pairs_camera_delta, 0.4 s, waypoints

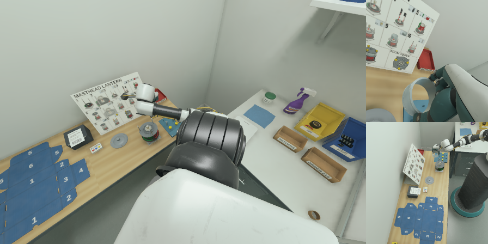R -195 -97 751, 0 58 82, -15 -81 57, 48, tips 15 5 125, 15 92 127, 6 45 63, -10 43 55, -22 42 51. Base. Head -69 54. Camera 1553, 0 -59 -81

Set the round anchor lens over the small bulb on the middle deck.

position x=-22 y=+49 z=-97 rotation rx=-0.4 ry=+0.1 rz=-0.1 grip=-15 thumb thumb_x=+0 thumb_y=+14 thumb_z=-1 index index_x=+0 index_y=-13 index_z=+1 middle middle_x=+0 middle_y=+0 middle_z=+0 ring ring_x=+0 ring_y=+1 ring_z=+0 little little_x=+0 little_y=+0 little_z=+0 | base forward=+0 left=+0 turn_left=+0.0 | head pan=+0.1 tilt=+0.0
